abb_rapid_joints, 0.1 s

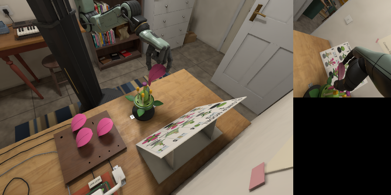R joints 26 0 117 -6 -65 -18, 556 -251 1074, 13 -39 -91, 95 -21 22, 45, tips 19 13 148, 19 100 150, 8 54 76, -13 51 67. Torso joints 829. Base. Camera 591 -754 1470, -10 62 -78, 98 21 4
MoveAbsJ [25.7,0.2,117.3,-6.1,-64.6,-18.4], vmax, fine, tool0;
g_MoveTo 44.9;
Set_thumb [19.1,13.2,148.5];
Set_index [18.9,100.2,149.6];
Set_middle [8.2,54.1,75.6];
Set_ring [-13.4,51.4,66.9];
Set_torso [828.9];
Set_base [0.0,0.0,0.0];

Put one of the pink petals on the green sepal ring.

MoveAbsJ [28.0,1.8,113.0,-3.4,-61.2,-20.6], vmax, fine, tool0;
g_MoveTo 29.7;
Set_thumb [19.6,24.1,147.7];
Set_index [19.8,89.8,149.1];
Set_middle [8.3,53.7,75.9];
Set_ring [-13.4,50.6,67.4];
